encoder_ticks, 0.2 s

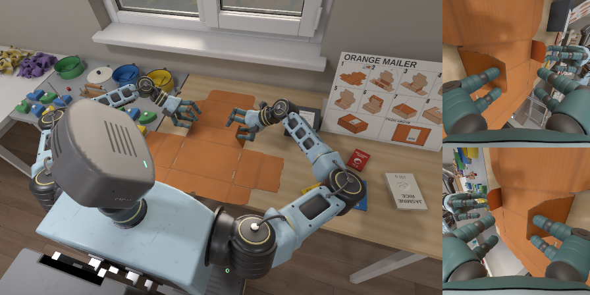R joints 70 45 -75 86 -58 60 -65, 526 -69 85, 0 79 -61, 0 -61 -79, 53, tips 19 -38 120, 19 32 119, -19 32 119, -19 -38 120. L joints 75 49 -83 85 -51 60 -71, 527 96 83, -1 -79 -61, -1 -61 79, 54, tips 19 38 120, 19 -32 119, -19 -32 119, -19 38 120. Torso joints 611. Base. Camera -61 -253 821, 54 23 -81, 29 -95 -7
2840,2565,1193,3025,1384,2726,1312,53,19,-38,120,19,32,119,-19,32,119,-19,-38,120,2900,2602,1107,3010,1468,2726,1239,54,19,38,120,19,-32,119,-19,-32,119,-19,38,120,611,0,0,2048

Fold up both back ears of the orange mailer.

2802,2530,1189,3015,1381,2670,1296,63,19,-38,120,19,42,121,-19,40,121,-19,-38,120,2860,2569,1108,3004,1471,2676,1219,63,19,38,121,19,-42,121,-19,-40,122,-19,38,120,611,0,0,2048
